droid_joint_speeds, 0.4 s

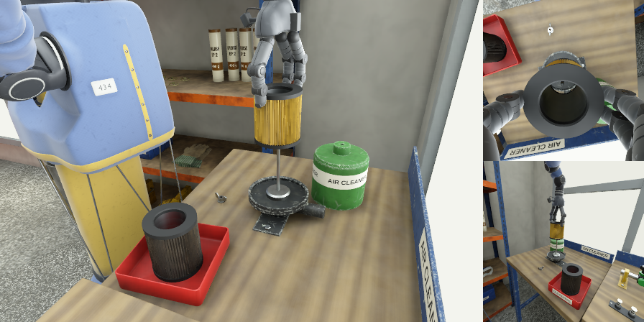R joints 136 12 -114 103 -67 40 90, 676 72 321, 0 0 -100, 0 100 0, 99, tips 0 -62 177, 15 59 178, -15 59 178. Torso joints 567. Base. Camera 1050 -496 505, -58 67 -46, 77 63 -5

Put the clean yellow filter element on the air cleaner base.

[-0.26, -0.01, -0.08, 0.14, 0.14, -0.35, 0.14, 0.45, 0.000, 0.000, 0.000, 0.000, 0.000, 0.000, 0.000, 0.000, 0.000, -0.003, 0.000, 0.000, 0.000]
